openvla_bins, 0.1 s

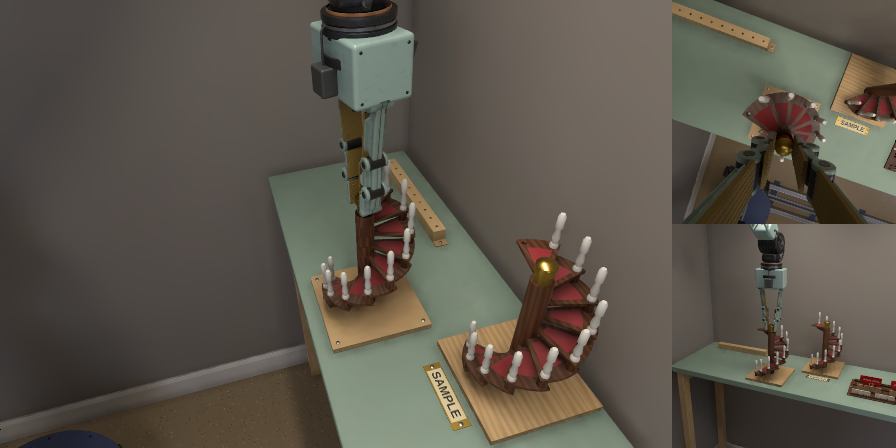R 42 -46 692, 6 78 62, 45 54 -71, 26. Base. Camera 652, -7 -77 -63

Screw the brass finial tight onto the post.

128 128 128 130 153 148 31 128 128 128
